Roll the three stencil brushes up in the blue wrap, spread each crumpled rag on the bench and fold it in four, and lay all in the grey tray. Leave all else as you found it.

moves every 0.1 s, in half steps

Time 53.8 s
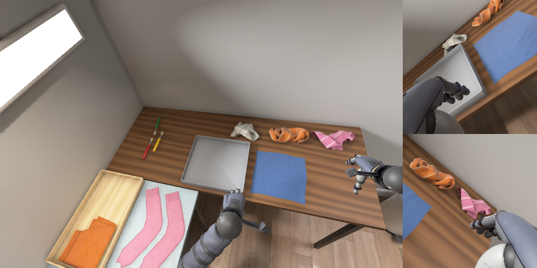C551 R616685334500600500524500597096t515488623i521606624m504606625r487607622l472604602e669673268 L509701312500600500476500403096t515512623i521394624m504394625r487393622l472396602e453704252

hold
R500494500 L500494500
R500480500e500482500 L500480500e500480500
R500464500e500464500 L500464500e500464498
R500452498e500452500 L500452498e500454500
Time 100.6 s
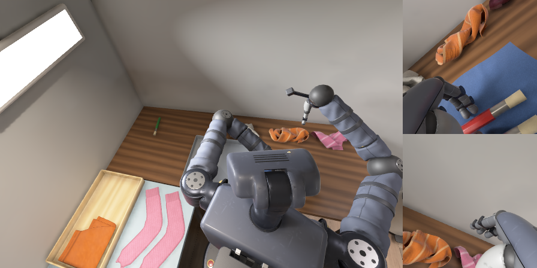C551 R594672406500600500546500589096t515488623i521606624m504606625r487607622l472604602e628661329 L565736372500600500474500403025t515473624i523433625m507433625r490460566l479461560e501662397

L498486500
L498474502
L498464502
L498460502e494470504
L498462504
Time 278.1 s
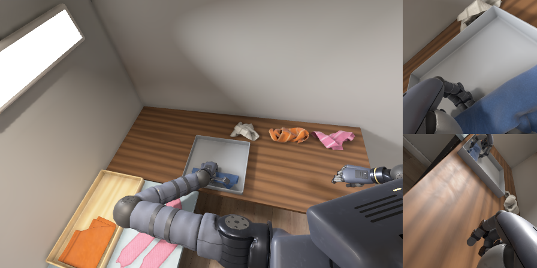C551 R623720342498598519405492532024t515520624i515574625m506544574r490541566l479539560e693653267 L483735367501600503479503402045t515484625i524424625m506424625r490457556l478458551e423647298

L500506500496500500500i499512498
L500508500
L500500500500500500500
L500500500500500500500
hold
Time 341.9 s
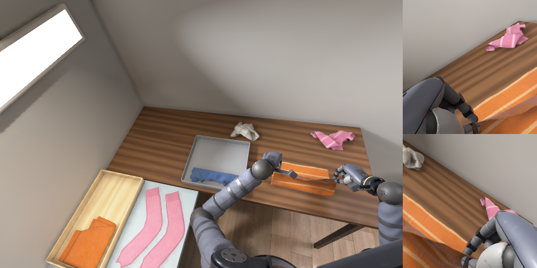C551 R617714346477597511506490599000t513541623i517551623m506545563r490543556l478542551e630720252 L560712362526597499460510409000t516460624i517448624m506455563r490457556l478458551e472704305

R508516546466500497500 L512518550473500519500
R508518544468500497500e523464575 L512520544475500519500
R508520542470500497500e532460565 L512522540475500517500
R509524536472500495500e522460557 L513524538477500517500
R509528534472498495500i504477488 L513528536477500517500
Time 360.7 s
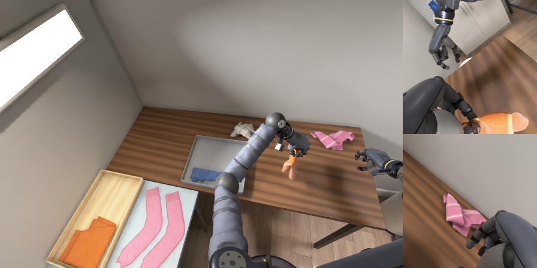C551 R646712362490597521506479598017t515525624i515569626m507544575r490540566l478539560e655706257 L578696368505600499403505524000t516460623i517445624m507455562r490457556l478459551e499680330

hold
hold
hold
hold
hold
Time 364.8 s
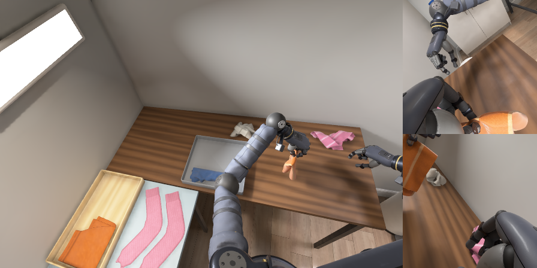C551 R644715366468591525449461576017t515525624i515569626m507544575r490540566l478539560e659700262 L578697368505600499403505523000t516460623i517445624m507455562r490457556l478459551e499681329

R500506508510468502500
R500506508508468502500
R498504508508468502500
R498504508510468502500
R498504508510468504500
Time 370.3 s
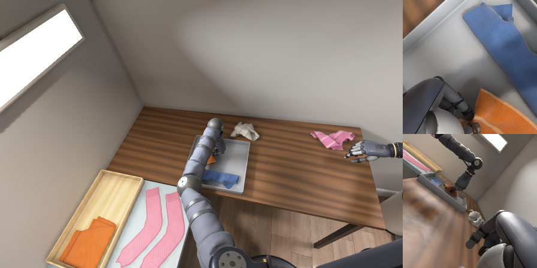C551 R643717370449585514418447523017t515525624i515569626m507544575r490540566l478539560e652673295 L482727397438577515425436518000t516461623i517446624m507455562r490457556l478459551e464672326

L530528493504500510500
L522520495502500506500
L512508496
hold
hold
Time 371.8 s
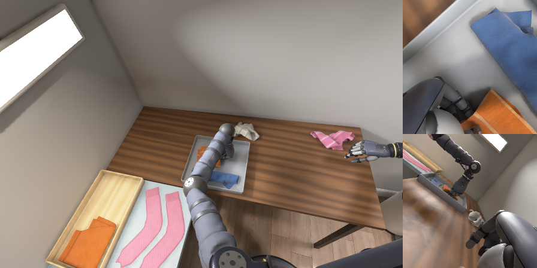C551 R643717370449585514418447523017t515525624i515569626m507544575r490540566l478539560e652673295 L491733395435575516427433518002t515466624i516440625m507456570r490460563l479461557e470676326

L504496498t500507501i499494501m500500502r500500502l500500503
L506496498t500507500i500494500m500500502r500500502
L506496498m499500502l500500501
L504496498t500502500m499500502
hold
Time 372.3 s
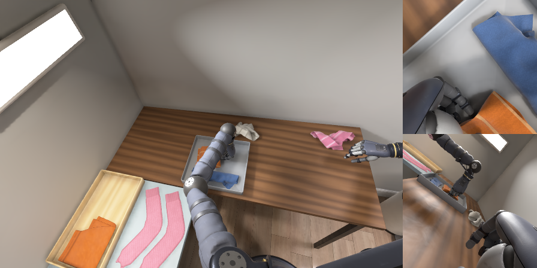C551 R643717370449585514418447523017t515525624i515569626m507544575r490540566l478539560e652673295 L492732394435575516427433518017t515475624i515431625m506456573r490460566l479461560e470676326

Lm500500501
hold
L500500500
L504500498
L512498496t501501500i500499500
L518496495
L524494495t500502500
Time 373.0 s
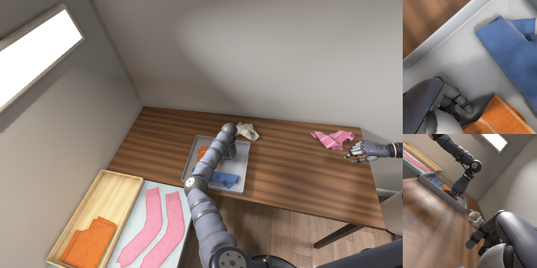C551 R643717370449585514418447522017t515525624i515569626m507544575r490540566l478539560e652673295 L495732394435575516427433518018t515476624i515430625m506456574r490460566l479461560e470676326

L526490495500496496500
L526484495498490490500
L526474499499484482500
L528466503497480476500
L528462505497478474500
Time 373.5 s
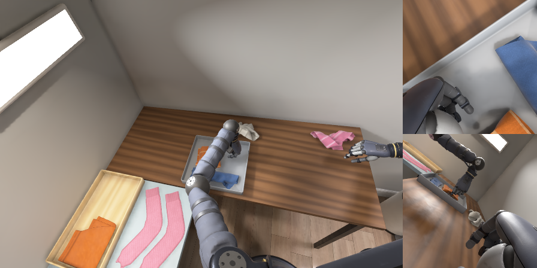C551 R643717370449585514418447522017t515525624i515569626m507544575r490540566l478539560e652673295 L502726393443582508419443510019t515477624i515430625m506456574r490460566l479461560e472675327

L526462505497476474500
L522464507499476476500
L520470507501476478500
L518474505507474478500
L516476505509472480500t500499500
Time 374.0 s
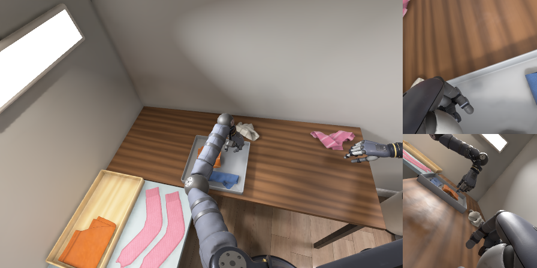C551 R643717370449585514418447523017t515525624i515569626m507544575r490540566l478539560e652673295 L508719394460592499409460493019t515477624i515430625m506456574r490460566l479461560e470675327

L516478505509472482500e474504487
L516478505509472482500
L516478503511472482500
L516480505511472482500
L516482505511472482500t500495499i500504499m500500499r500500499l500500499
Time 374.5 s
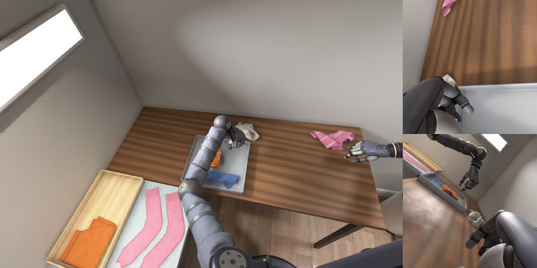C551 R643717370449585514418447522017t515525624i515569626m507544575r490540566l478539560e652673295 L514712396478598499409480463018t515477624i515430625m506456574r490460566l479461560e464677323

L514482505509472482500t500499500i500499500m500500501l501500500
L512482502509472482500t500501500i500499500l501500500
L512484502511474482500t500501501m500500501
L512484504511474482500t500496500i500504500m500500499l500500499
L512486504509472482500t500501500i499501500m500500499l499500500
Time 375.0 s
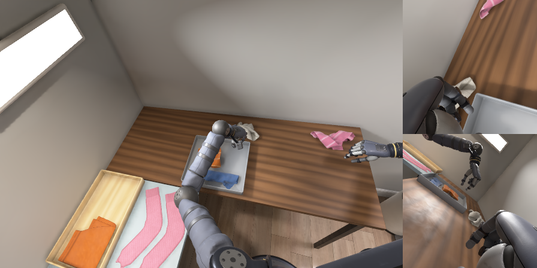C551 R643717370449585514418447522017t515525624i515569626m507544575r490540566l478539560e652673295 L518708397494600505420498440016t515475624i516430625m506456574r490460566l479461559e460682318

L510488504509472482500
L508490504511472482500t500502500m500500501r500500501l500500501
L508490504511472482500
L506492504509474482500
L504496504509478486500
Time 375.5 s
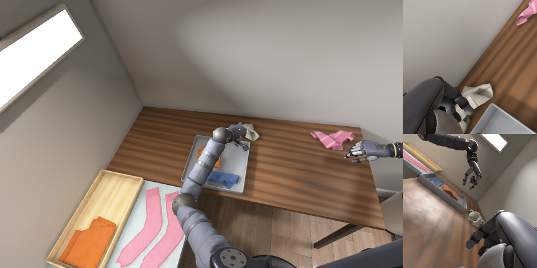C551 R643717370449585514418447522017t515525624i515569626m507544575r490540566l478539560e652673295 L521705399508599514439516422017t515476624i515431625m506456574r490460566l479461560e457687313

L502498504506484490500
L502498502502492494500
hold
hold
hold
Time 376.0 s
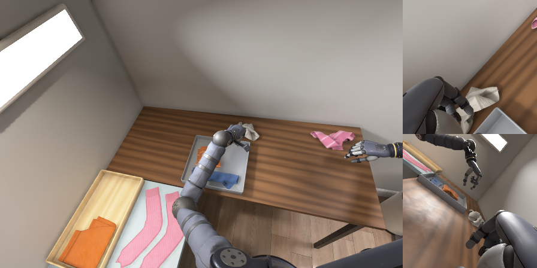C551 R643717370449585514418447522017t515525624i515569626m507544575r490540566l478539560e652673295 L521705400512598517446521419017t515476624i515431625m506456574r490460566l479461560e457688311

L497506516504500498500t500501500i500499500
L495512534508500494500t500502500i500498500
L490518552512502492500
L490522564514504491500t500503500i500498500
L489524568516504489500t500502500
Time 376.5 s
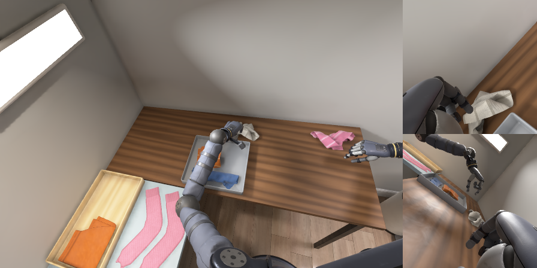C551 R643717370449585514418447522017t515525624i515569626m507544575r490540566l478539560e652673295 L519709412518595526446531422021t515478624i515428625m506456575r490460566l479461560e460689313

L492524564516504489500t500503500i500497500
L494524556516504489500
L498524550516504489500
L500528544514502491500
L504528540512500492500
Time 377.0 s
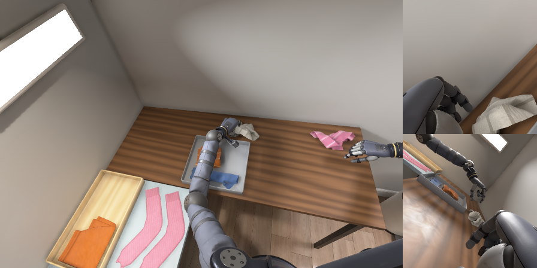C551 R643717370449585514418447523017t515525624i515569626m507544575r490540566l478539560e652673295 L519716426528589537447547429024t515480624i515426625m506456575r490460566l479461560e468691316

L507526536510500492500
L505526534508502494500
L503528530508502494500
L505526524508502496500
L503522516506500496500
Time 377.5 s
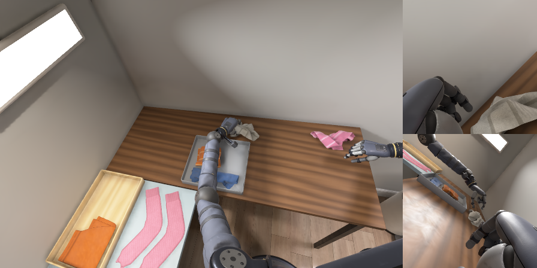C551 R643717370449585514418447523017t515525624i515569626m507544575r490540566l478539560e652673295 L521723434533584543449554433024t515480624i515426625m506456575r490460566l479461560e479690321

L502516512504500498500
L502508506
L500502502502500500500
hold
hold
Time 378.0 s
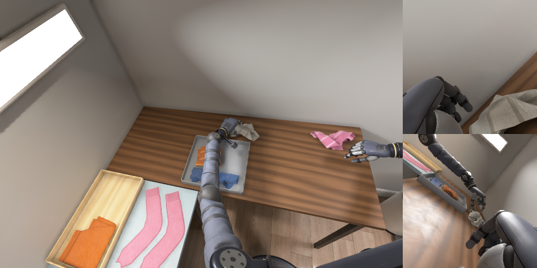C551 R643717370449585514418447523017t515525624i515569626m507544575r490540566l478539560e652673295 L521724436534583545449556434024t515480624i515426625m506456575r490460566l479461560e482690322

L502502500498496500500
L502506502498492502500
L502508504496486504500
L500508506496482502500
L502510506496480502500
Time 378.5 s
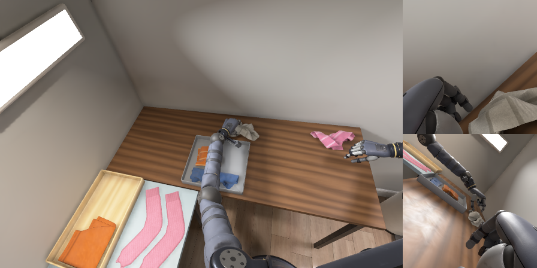C551 R643717370449585514418447522017t515525624i515569626m507544575r490540566l478539560e652673295 L521726437528585545456553427024t515480624i515426625m506456575r490460566l479461560e481691321

L502510506496482504500
L504508506
L504510504
L504510502
L504506502
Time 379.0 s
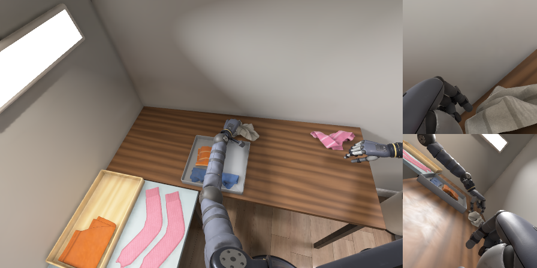C551 R643717370449585514418447522017t515525624i515569626m507544575r490540566l478539560e652673295 L521729438524586546460551424024t515480624i515426625m506456575r490460566l479461560e483691322

L502502502
hold
hold
hold
L500502502
L502504504
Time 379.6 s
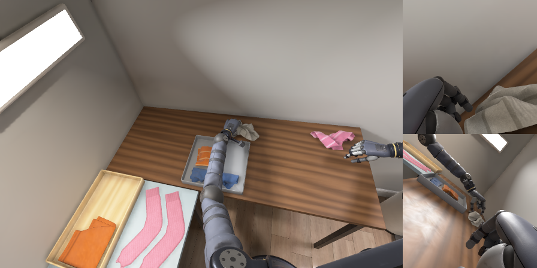C551 R643717370449585514418447522017t515525624i515569626m507544575r490540566l478539560e652673295 L522729438524586546460551424024t515480624i515426625m506456575r490460566l479461560e484690322

L504506508
L506506510
L506502512
L506500512
L506500512
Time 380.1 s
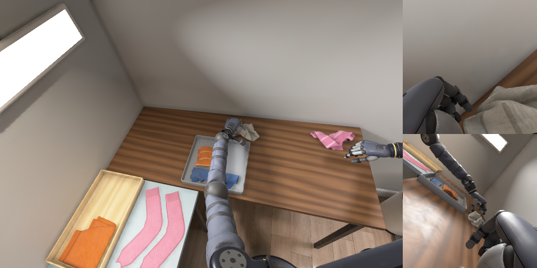C551 R643717370449585514418447522017t515525624i515569626m507544575r490540566l478539560e652673295 L523730441524586546460551424024t515480624i515426625m506456575r490460566l479461560e488687325

L508498512
L506498510
L504498508
hold
hold
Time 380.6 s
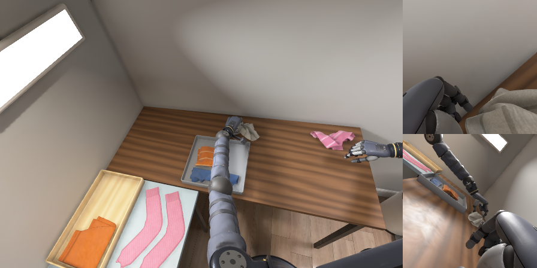C551 R643717370449585514418447523017t515525624i515569626m507544575r490540566l478539560e652673295 L524730443524586546460552424024t515480624i515426625m506456575r490460566l479461560e493683328

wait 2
L498504498
L496508496
L496510496
L496508498t500498500i500502500
L498506498t500495500i500503500m500500499r500500499l500500499
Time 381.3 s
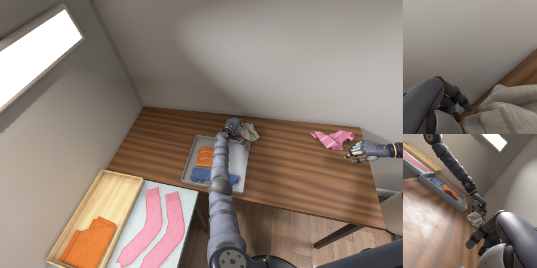C551 R643717370449585514418447522017t515525624i515569626m507544575r490540566l478539560e652673295 L523732443524586546460551424024t515480624i515426625m506456575r490460566l479461560e493684327

Lt500497500i500502500l501500500
L498502496t500495500i500504500
L498502496t501489498i501511498m500500497r500499498l500500498
L498504496t500499500i500501500m500500501r500500501l499500500
L498502496t501490498i501509498m500500499r500500499l500500499
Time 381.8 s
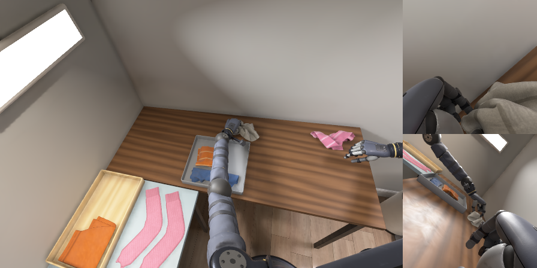C551 R643717370449585514418447522017t515525624i515569626m507544575r490540566l478539560e652673295 L523733442524586546460551424010t515470623i516434624m506457572r490460565l479461558e492685327

L498502496t501482494i502517495m500500498r500500497l500499498
L498502496t503474491i504525491r500500497l501499497
L498502496t502479492i503520492m500500497r500500497
L498502496t502485495i502514495m500500497r500500497l501499498
Lt501488496i500511496m500500497l500500498
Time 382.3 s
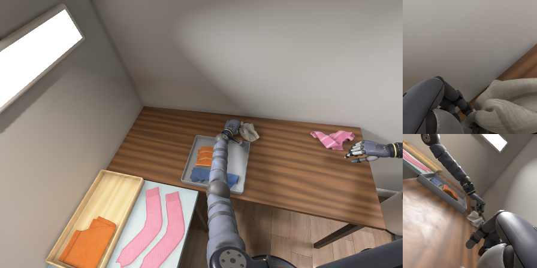C551 R643717370449585514418447522017t515525624i515569626m507544575r490540566l478539560e652673295 L522733441524586546460551424000t515460621i517443622m506456569r491460561l479460556e490687325

Lt501492498i501508498m500500497r500500497l500500498
Lt501495499i500505499m500500497r499500497l500500498
Lt501498500i500503500m500500497l500499498
Lt501499500i500501500r500499498l500499498
Lt501500501i500500501m500499499r500498500
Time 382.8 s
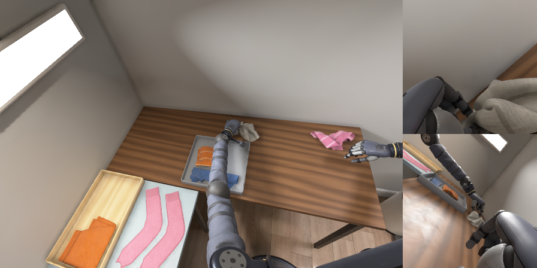C551 R643717370449585514418447522017t515525624i515569626m507544575r490540566l478539560e652673295 L522733441524586546460551424000t515462623i516443624m507456564r490459557l478459552e490687325

Lt501501501i500499501m500499501l500500501
Lt500501501m500500503r500499503l500501502
Lm500501504r500500503l501501503
Lm500501504r500501504l501501503
Lm500500504l501501503
L500496500i499499500r500501503
